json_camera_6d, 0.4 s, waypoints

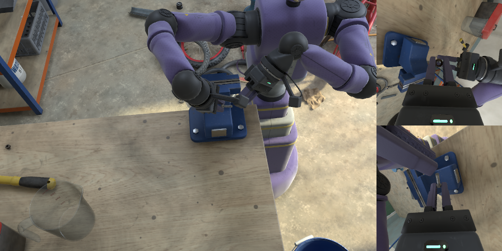R 81 -52 867, 48 19 86, -14 98 -14, 9. L 132 -59 836, -59 68 43, -65 -9 -75, 15. Camera 874, -8 -53 -84
{"right": {"position": [0.081, -0.052, 0.867], "rotation": [0.868, 0.054, -0.494, -0.140, 0.980, -0.139], "gripper": 0.009}, "left": {"position": [0.132, -0.059, 0.836], "rotation": [0.469, 0.727, -0.501, -0.655, -0.095, -0.750], "gripper": 0.015}}

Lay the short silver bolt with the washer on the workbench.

{"right": {"position": [0.081, -0.052, 0.867], "rotation": [0.868, 0.054, -0.494, -0.140, 0.980, -0.139], "gripper": 0.008}, "left": {"position": [0.124, -0.051, 0.842], "rotation": [0.469, 0.728, -0.501, -0.654, -0.095, -0.750], "gripper": 0.013}}
